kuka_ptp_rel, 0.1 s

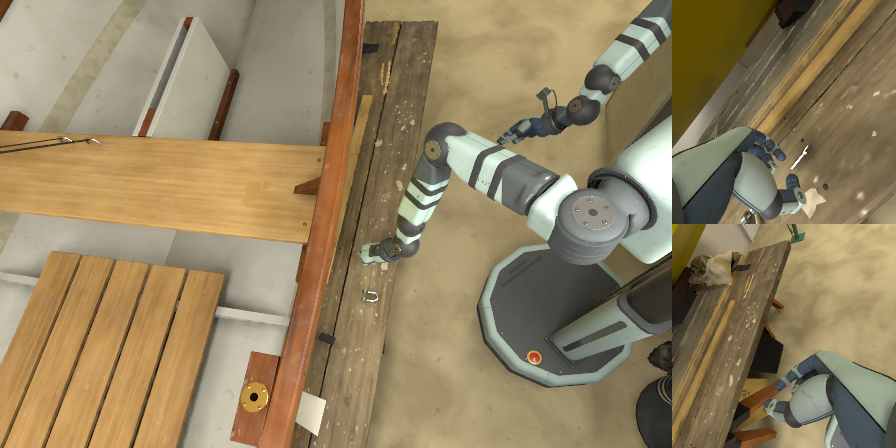R joints 82 34 57 126 11 49 43, 406 14 887, 24 91 -34, 55 -42 -72, 7, tips 13 25 105, 13 53 106, 5 37 62, -8 34 55. L joints 85 5 -31 96 -3 37 50, 404 462 729, 0 1 -100, -70 -72 -1, 12, tips 14 -22 91, 14 -57 91, 5 -37 62, -9 -34 55. Torso joints 777. Camera 6 592 1917, 43 -8 -90, -55 -81 -19

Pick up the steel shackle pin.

R: GRIP(7.8)
L: PTP_REL {A1 -1.65, A2 0.83, A3 -0.02, A4 -3.61, A5 0.46, A6 -1.37, A7 -0.05}
L: GRIP(11.7)
